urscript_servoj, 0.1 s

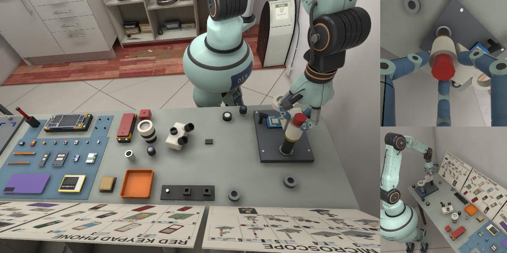R joints 24 22 105 3 48 -168, 434 -198 1021, 0 0 -100, -79 62 0, 44, tips 0 -30 146, 26 15 146, -26 15 147. Torso joints 311. Base. Camera 549 -637 1514, -52 34 -79, 67 73 -13
servoj([0.4263, 0.3921, 1.8291, 0.0462, 0.8359, -2.9336])
rq_move(176)
set_thumb([0.000, -0.030, 0.146])
set_index([0.026, 0.015, 0.146])
set_middle([-0.026, 0.015, 0.147])
set_torso([0.311])
set_base([0.000, 0.000, 0.0000])

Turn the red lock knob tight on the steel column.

servoj([0.4264, 0.3918, 1.8299, 0.0478, 0.8374, -2.9353])
rq_move(181)
set_thumb([0.000, -0.028, 0.146])
set_index([0.024, 0.014, 0.146])
set_middle([-0.023, 0.014, 0.147])
